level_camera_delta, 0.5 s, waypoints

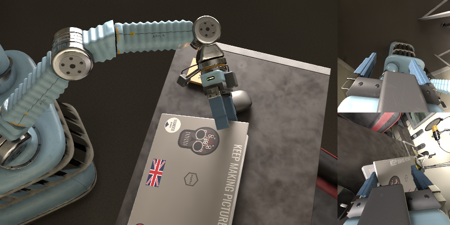R 138 859 421, 24 38 -89, -36 -82 -45, 94. L -310 746 970, 0 100 0, 44 0 -90, 94. Camera 959, 0 89 46, 100 0 0

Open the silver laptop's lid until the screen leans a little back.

R462448511491517471499 L499500500500500500500
